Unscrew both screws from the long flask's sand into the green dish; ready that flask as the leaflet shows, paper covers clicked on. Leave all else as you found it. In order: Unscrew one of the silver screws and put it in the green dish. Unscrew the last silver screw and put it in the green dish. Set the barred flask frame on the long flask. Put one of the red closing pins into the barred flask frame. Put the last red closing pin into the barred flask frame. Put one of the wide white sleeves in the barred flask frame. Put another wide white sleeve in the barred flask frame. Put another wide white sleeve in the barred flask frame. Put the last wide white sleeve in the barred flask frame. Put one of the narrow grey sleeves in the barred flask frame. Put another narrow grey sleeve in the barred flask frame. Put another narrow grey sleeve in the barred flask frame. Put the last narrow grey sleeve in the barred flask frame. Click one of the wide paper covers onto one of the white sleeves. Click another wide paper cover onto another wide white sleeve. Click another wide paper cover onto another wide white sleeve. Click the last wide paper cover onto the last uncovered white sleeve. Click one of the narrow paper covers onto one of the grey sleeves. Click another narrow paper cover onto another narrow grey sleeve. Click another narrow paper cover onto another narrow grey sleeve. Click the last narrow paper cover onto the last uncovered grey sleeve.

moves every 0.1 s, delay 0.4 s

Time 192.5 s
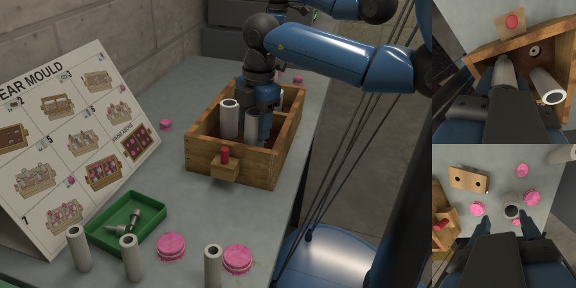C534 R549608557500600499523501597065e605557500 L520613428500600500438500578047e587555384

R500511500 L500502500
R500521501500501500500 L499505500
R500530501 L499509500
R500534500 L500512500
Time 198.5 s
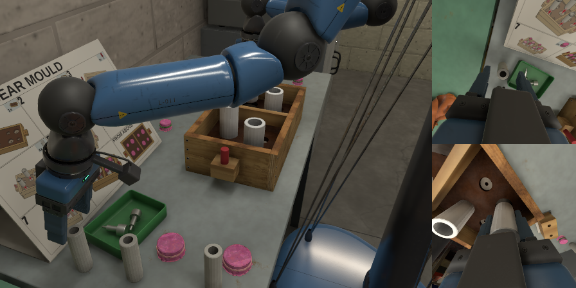C534 R524613494500600499438500579047e604557496 L437613357476597506525500597059e525545380

R501507500 L500509500
hold
hold
hold
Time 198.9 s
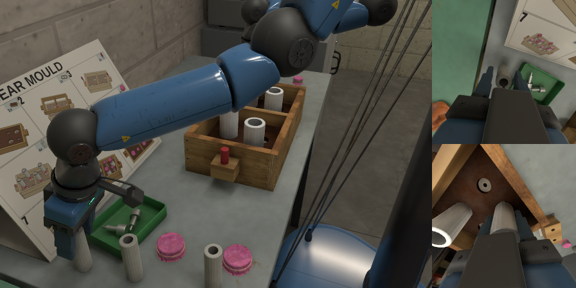C534 R524618494500600499438500579047e604557496 L437624357476597506525500597046e523543379

R500501500500499500512 L500499500500500499481
hold
R501501500500500500500
hold
hold
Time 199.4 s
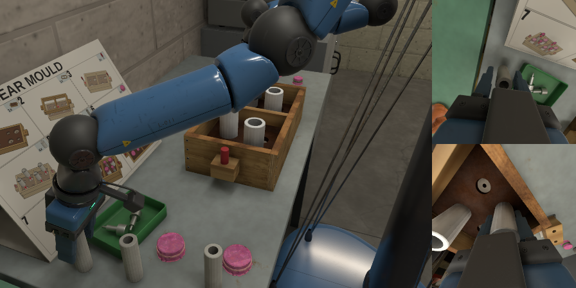C534 R524619494500600500438500579047e604557496 L437625357476597506525500597046e522542379

hold
R499497500 L501498500
R499488500500501500500 L501489501
R500477501500502500500 L503479504
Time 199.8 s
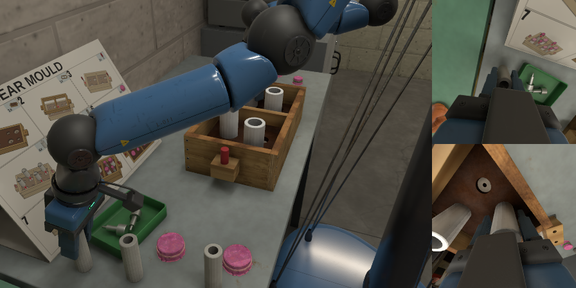C534 R524620494500600500438500578059e604557496 L437625357477597506525500597030e521542379

R501464503500503501500 L509471514
R501454505500505501500 L515466524500501500500
R501451512500507503500 L521467531
R502455521500508504500 L524471536500501500500
R504472535500510502500 L525476539500502500500
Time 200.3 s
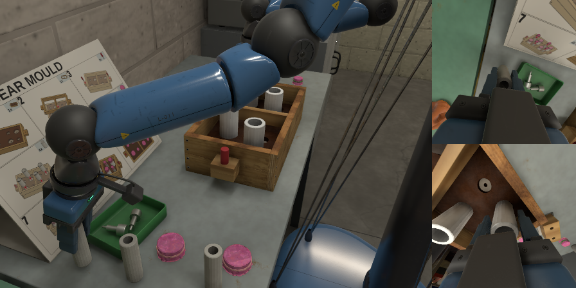C534 R524615494500600500439500579059e604557496 L437621358477597506525500597030e524544380

R505490546500512500500 L525480540
R505503551500512498500 L526482541
R506509552500512496500 L526484542500501500500
R507512552500512497500 L526485542500502500500
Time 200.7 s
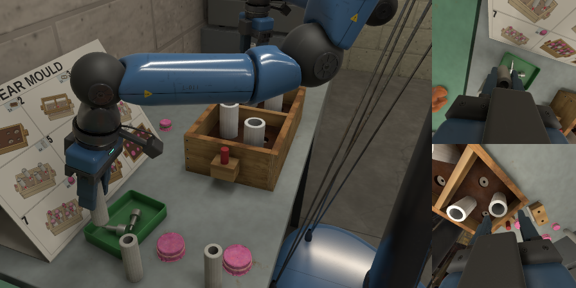C534 R524594499495600500447498585059e604557496 L446606370477597506526500597030e537551388

R506513552500512498500 L527486542
R506512552500513498500 L527487542501501499500
R506512552501513499500 L527488543501502499500
R506513552501512500500 L527489543
